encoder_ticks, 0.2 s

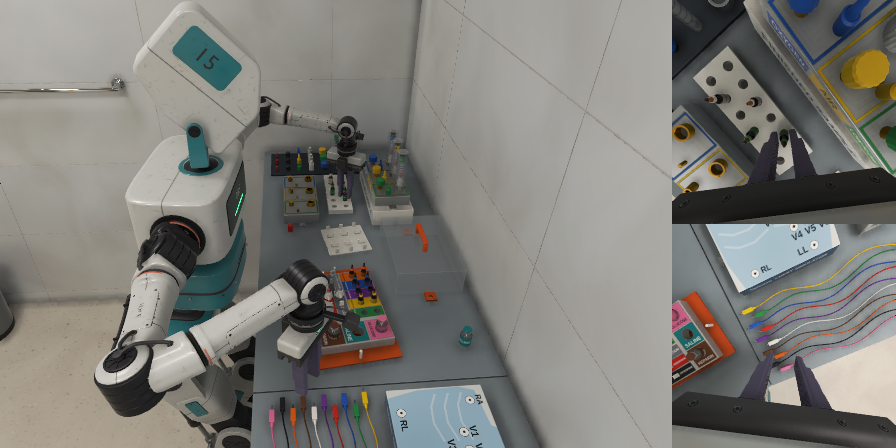R joints 130 83 -116 122 -79 99 -116, 341 -379 168, 0 0 -100, -43 -90 0, 39. L joints 79 82 -86 90 -92 83 -105, 408 526 44, 0 1 -100, 92 -39 0, 21. Torso joints 343. Base. Camera 398 -1009 994, -1 82 -58, 100 3 2
3526,2996,725,3434,1148,3176,724,39,2950,2986,1069,3077,1004,2996,852,21,343,0,0,2048

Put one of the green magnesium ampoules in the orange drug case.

3526,2996,725,3434,1148,3176,724,39,2950,2986,1069,3077,1004,2996,851,12,343,0,0,2048
